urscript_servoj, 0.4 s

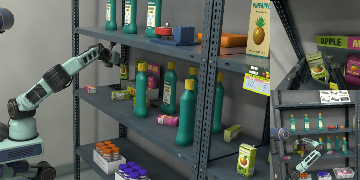R joints 80 58 115 111 -71 32 16, 616 45 176, 81 46 -37, 52 -85 7, 46. Torso joints 43. Base. Camera -351 -1632 532, 52 82 -25, 85 -53 3
servoj([1.3986, 1.0127, 1.9985, 1.9342, -1.2349, 0.5508, 0.2861])
rq_move(171)
set_torso([0.043])
set_base([0.000, 0.000, 0.0000])

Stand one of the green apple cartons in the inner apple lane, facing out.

servoj([1.5023, 0.6043, 1.8852, 1.9684, -1.5146, 0.3723, 0.9371])
rq_move(174)
